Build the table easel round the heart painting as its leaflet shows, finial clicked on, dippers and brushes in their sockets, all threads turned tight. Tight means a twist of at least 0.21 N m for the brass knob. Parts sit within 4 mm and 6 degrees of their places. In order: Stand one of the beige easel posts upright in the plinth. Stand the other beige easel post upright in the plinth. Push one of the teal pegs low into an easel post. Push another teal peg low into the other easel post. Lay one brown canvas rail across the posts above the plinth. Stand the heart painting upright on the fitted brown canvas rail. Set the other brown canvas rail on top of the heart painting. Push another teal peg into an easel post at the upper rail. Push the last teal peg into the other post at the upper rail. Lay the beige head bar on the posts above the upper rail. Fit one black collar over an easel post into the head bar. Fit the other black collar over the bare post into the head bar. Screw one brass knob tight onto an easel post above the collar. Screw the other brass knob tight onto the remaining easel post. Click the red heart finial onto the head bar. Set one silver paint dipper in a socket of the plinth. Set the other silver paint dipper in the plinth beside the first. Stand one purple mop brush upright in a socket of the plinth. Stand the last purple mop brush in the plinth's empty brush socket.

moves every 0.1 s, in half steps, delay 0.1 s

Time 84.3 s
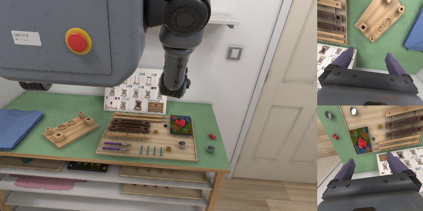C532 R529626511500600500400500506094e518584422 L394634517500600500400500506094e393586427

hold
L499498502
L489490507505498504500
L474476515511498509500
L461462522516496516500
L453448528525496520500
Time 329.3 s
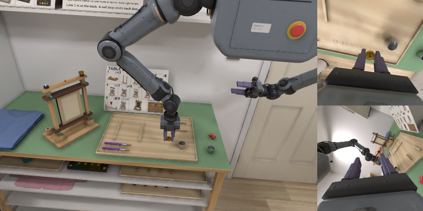C532 R609624503400490497490586550056e708566457 L522678458500600500600500503027e458563457

L453406503500468500500
L445410504500468500500
L439414504500468500500
L434418505500468500500
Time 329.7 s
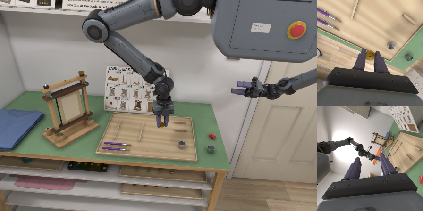C532 R609624503401490497490586550056e708566457 L511658458500600500596500527027e447544455

L429422504498470499500
L427424504500470500500
L422426506500470500500
L421430504500472500500
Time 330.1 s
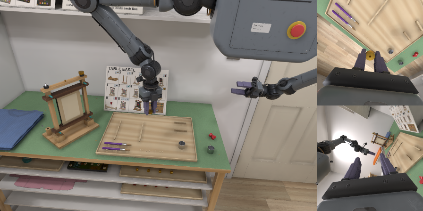C532 R609624503401490497490586550056e708566457 L495640459500600500587500549027e441518451

L418432505500472500500e513380466
L417436503500472500500
L415438505500472500500
L414440506500472500500
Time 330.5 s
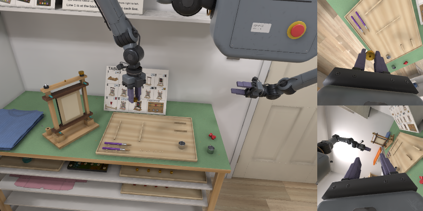C532 R609624503400490497490586550056e708566457 L477625460500600500574500567027e444491444

L411440507500472500500
L411442504500472500500
L410446505500470500500
L407448506500470500500
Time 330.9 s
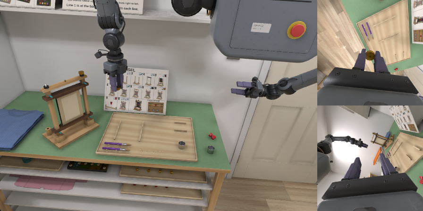C532 R609624503401490497490586550056e708566457 L457612462500600500557500582027e451472438

L407450506500472500500
L407452506500472500500
L404454506500470500500
L402458505499470502500
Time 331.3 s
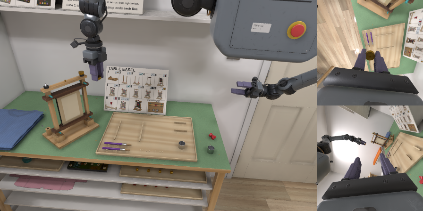C532 R609624503400490497490586550056e708566457 L436601463500600500537500593027e457464434

L402462505499470502500
L401466506500470500500
L398470506500470500500
L397478508500468500500
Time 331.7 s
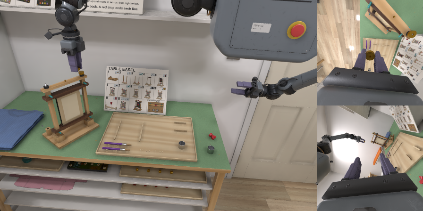C532 R609624503400490497490586550056e708566457 L414592464500600500514500599027e457464433

L397486508500468500500
L398498506499466502500
L402514505500464503500
L415538505500464503500
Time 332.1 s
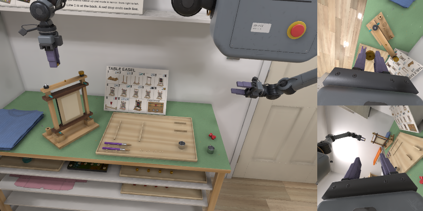C532 R609624503400490497490586550056e708566457 L391590466501600500488500599027e451473438

L433556502499466502500
L459566502500472500500
L477566502500478503500
L490554502500488503500
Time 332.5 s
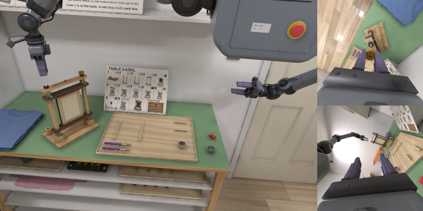C532 R609624503400490497490586550056e708566457 L378603467501600500465500594027e444491444

L497538500500496500500
L498518499
hold
L500500500
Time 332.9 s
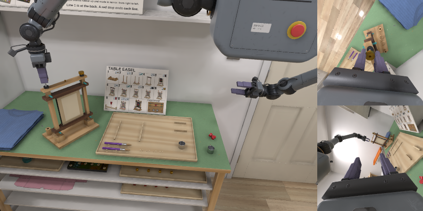C532 R609624503400490497490586550056e708566457 L378609467500600500461500592027e442498445

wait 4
L498508499
L497514497
L498516499
L500512500
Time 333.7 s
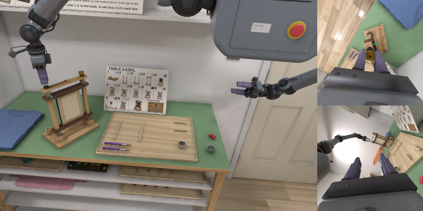C532 R609624503400490497490586550056e708566457 L377611466500600500462500592027e442499445

L500506500
L500502500
hold
hold
L500506500
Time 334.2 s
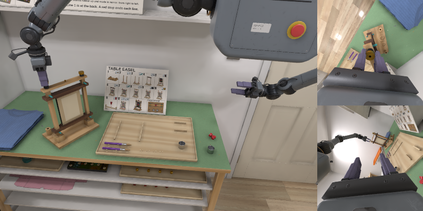C532 R609624503401490497490586550056e708566457 L377613466500600500462500592027e442501445

L500512500500506500500
L500508500500542500500
L500504500499582502500
L500504500499598502500
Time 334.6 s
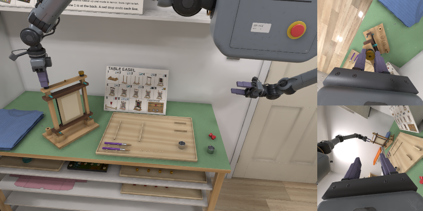C532 R609624503401490497490586550056e708566457 L377614466500600500475500597027e441501446

L501504498500600500500
L501504498500602500500
L503504500500602500500
L503504500500602500500
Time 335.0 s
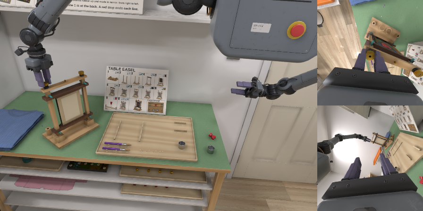C532 R609624503401490497490586550056e708566457 L377614466500600500548500588027e442499450

L501504498500602500500
L501504498500602500500
L501504498499602502500
L501504498499602502500
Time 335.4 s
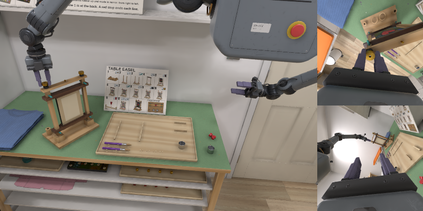C532 R609624503401490497490586550056e708566457 L377614467500600500596500528027e443498454

L501504498500602500500
L501504498500602500500
L501504498499600502500
L500504497499602502500
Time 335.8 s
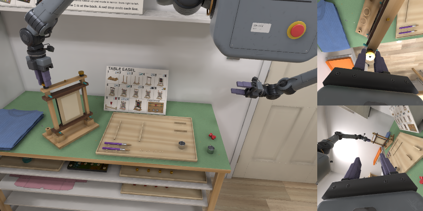C532 R609624503401490497490586550056e708566457 L377614467500600500588500453027e444499458

L500504497500602500500
L500504497500602500500
L501504498499602502500
L501504498499602502500
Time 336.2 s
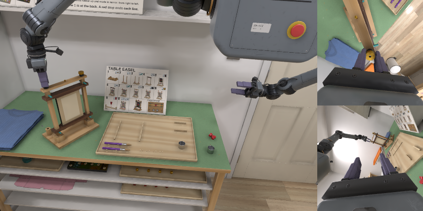C532 R609624503401490497490586550056e708566457 L377614467500600500530500405027e444500462

L501504498498594499510
L501504498498558499509
L501504498500520500500
hold
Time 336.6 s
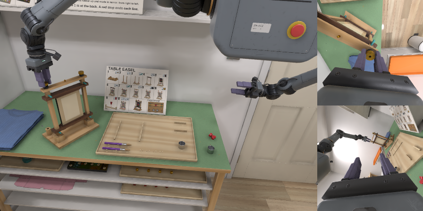C532 R609624503401490497490586550056e708566457 L377614466500600500467500405027e445503465

hold
hold
L500500500500492500500
L500498500500456500500
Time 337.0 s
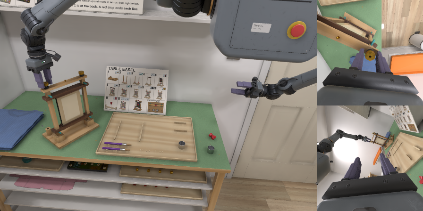C532 R609624503401490497490586550056e708566457 L377615466500600500466500406036e445503465

L500498500500416500500
L500500500500400500500
L500500500500398500500
L500500500500398500500
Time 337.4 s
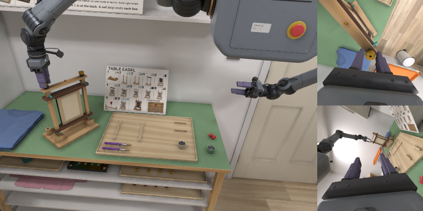C532 R609624503401490497490586550056e708566457 L377615466500600500519500402036e444501463

L500500500500396500500
L500500500500396500500
L500500500500398500500
L500500500500398500500
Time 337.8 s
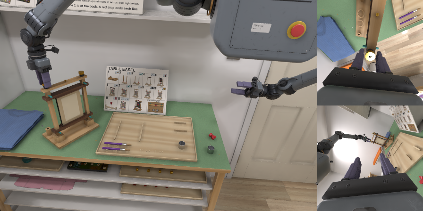C532 R609624503400490497490586550056e708566457 L377615466500600500584500446036e444499459

L500500500500398500500
L500500500500396500500
L500500500500396500500
L500500500500398500500
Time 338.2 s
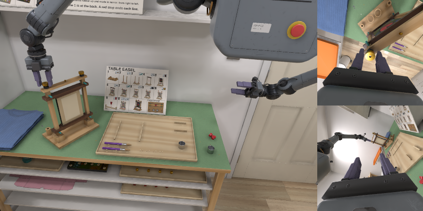C532 R609624503400490497490586550056e708566457 L377615466500600500597500522036e443498454

L500500500500398500500
L500500500500398500500
L498500499498398499500
L499500502500396500500
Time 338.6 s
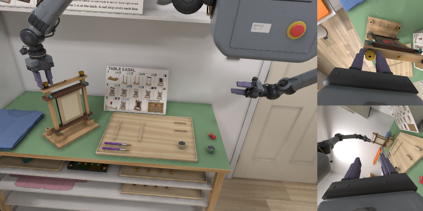C532 R609624503400490497490586550056e708566457 L377615466500600500552500585036e442499450

L500500500500396500500
L500500500500398500500
L500500500500398500500
L500500500498398499500
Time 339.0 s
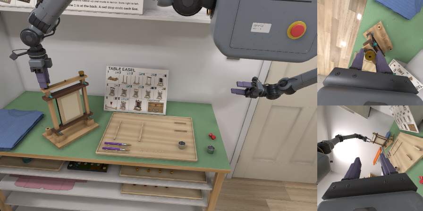C532 R609624503400490497490586550056e708566457 L377615466500600500475500597036e442501447

L500500500498398499500
L500500500500396500500
L500500500500396500500
L500500500500398500500
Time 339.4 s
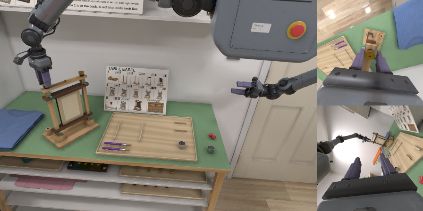C532 R609624503400490497490586550056e708566457 L377615466500600500413500549036e441504444

L500500500500398500500
L500500500500396500500
L500500500500404500500
L500500500500442500500
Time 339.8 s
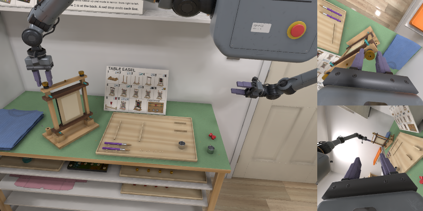C532 R609624503400490497490586550056e708566457 L377615466500600500404500472036e441506442

L500500500500482500500
hold
L500500500500500500464
hold
hold
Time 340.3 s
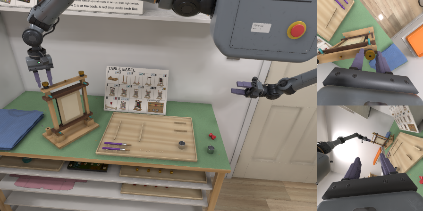C532 R609624503401490497490586550056e708566457 L377615466500600500415500448036e441507441

hold
hold
hold
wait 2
L500500500500544500500
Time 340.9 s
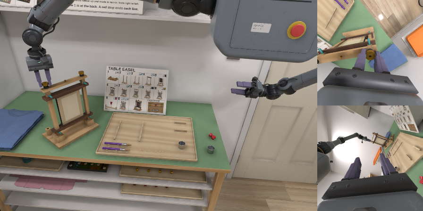C532 R609624503401490497490586550056e708566457 L377615466500600500415500448027e441507441

L500500500500590500500e500496503
L500500500500604500500
L500500500500602500500
L500500500500602500500
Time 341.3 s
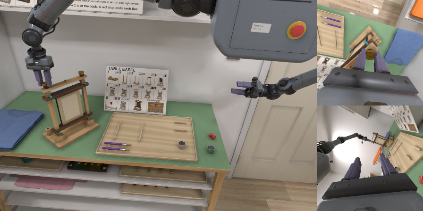C532 R609624503401490497490586550056e708566457 L377615466500600500400500509027e441506442

L498500499499604502500
L498500499499604502500
L498500499500602500500
L500500500500602500500
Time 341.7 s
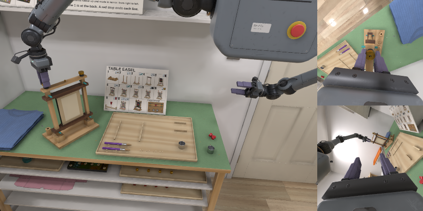C532 R609624503401490497490586550056e708566457 L377615466500600500437500578027e441503444

L501500498499604502500
L498500499500604500500
L498502499500602500500
L500502500500602500500
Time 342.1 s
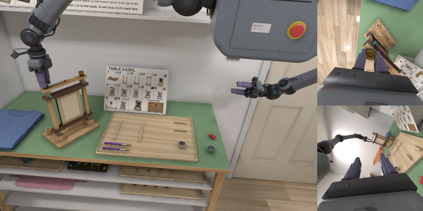C532 R609624503400490497490586550056e708566457 L377615466500600500512500599027e442501447

L500502500500604500500
L500502500499604502500
L500502500499602502500
L500502500500602500500
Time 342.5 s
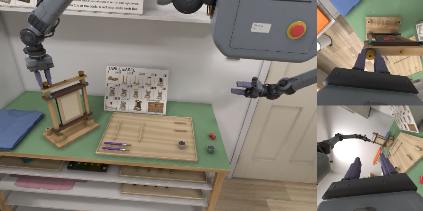C532 R609624503401490497490586550056e708566457 L377615466500600500580500560027e442499451

L500502500500604500500
L500502500500604500500
L500502500500604500500
L501502498500602500500
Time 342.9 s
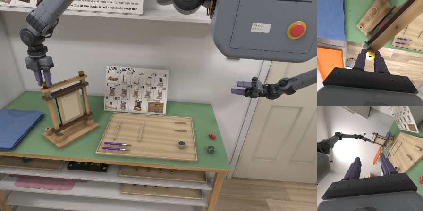C532 R609624503401490497490586550056e708566457 L377615466500600500599500484027e443499456

L501502498500602500500
L500502500500602500500
L500502500500604500500
L500502500500604500500
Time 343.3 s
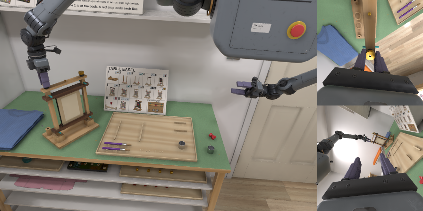C532 R609624503401490497490586550056e708566457 L377615466500600500558500418027e444500460

L500502500500602500500
L498502499500602500500
L498502499500596500510
L501502498500558500509
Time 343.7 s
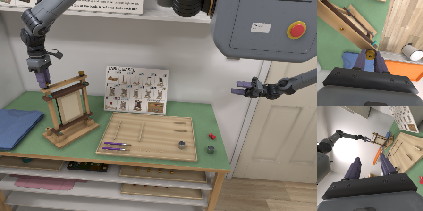C532 R609624503401490497490586550056e708566457 L377615466500600500482500402027e445502464

L501502498500520500500
hold
hold
hold
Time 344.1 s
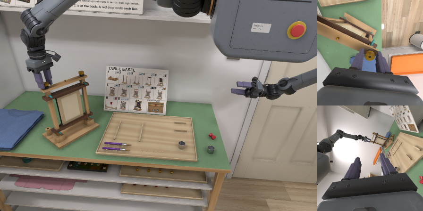C532 R609624503401490497490586550056e708566457 L377615466500600500465500406036e445503465

L499498502499492502500
L499500502499454502500
L499500502500416500500
L501500498501400498500
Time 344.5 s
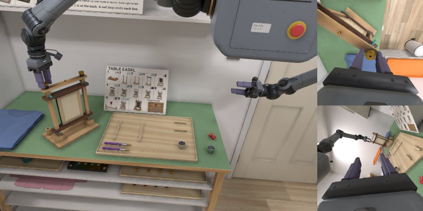C532 R609624503401490497490586550056e708566457 L377615466500600500489500401036e445503465

L500500500500396500500
L500500500500396500500
L500500500500398500500
L500500500500398500500
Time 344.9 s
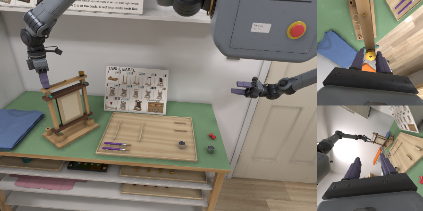C532 R609624503400490497490586550056e708566457 L377615466500600500564500423036e444500461

L500500500500398500500
L500500500500396500500
L500500500500396500500e495498472
L500500500500398500500
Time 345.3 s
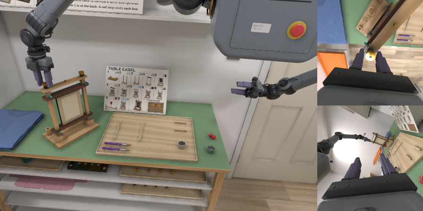C532 R609624503400490497490586550056e708566457 L377615466500600500600500493036e443499456

L500500500500398500500
L498500499497398500500
L500500500500398500500
L500500500500398500500
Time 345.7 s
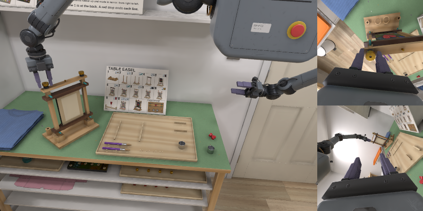C532 R609624503400490497490586550056e708566457 L377615466500600500575500566036e442499451

L500500500500398500500
L500500500500396500500
L500500500500396500500
L500500500500398500500
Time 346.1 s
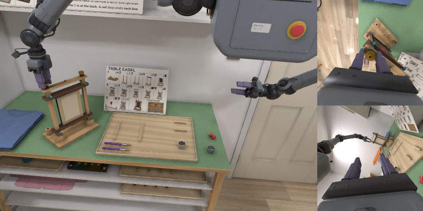C532 R609624503400490497490586550056e708566457 L377615466500600500505500600036e442501447

L500500500498398499500
L500500500498398499500
L500500500500396500500
L500500500500396500500
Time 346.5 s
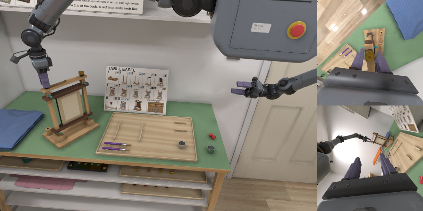C532 R609624503400490497490586550056e708566457 L377615466500600500432500573036e441503445

L500500500500398500500
L500500500500398500500
L500500500500398500500
L500500500500398500500
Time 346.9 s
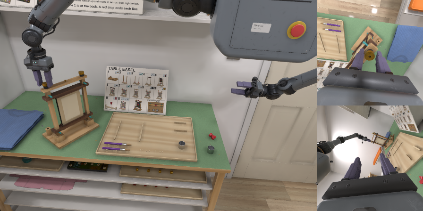C532 R609624503400490497490586550056e708566457 L377615466500600500400500502036e441505442

L500500500500404500500
L500500500500440500500
hold
hold
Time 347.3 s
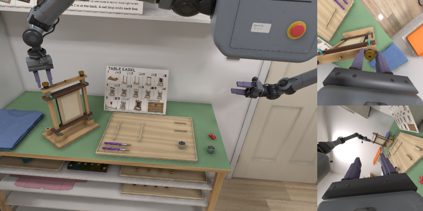C532 R609624503400490497490586550056e708566457 L377615466500600500415500448036e441507441

L500500500500500500464
hold
hold
hold
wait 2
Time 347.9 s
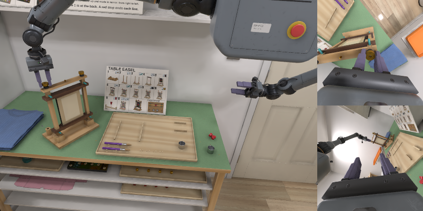C532 R609624503401490497490586550056e708566457 L377615466500600500415500448027e441507441

hold
hold
hold
L500500500500546500500
L500500500500590500500
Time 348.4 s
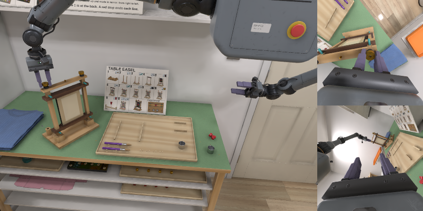C532 R609624503401490497490586550056e708566457 L377615466500600500412500452027e441507441

L500500500500602500500
L500500500500602500500
L500500500500604500500
L500500500500604500500
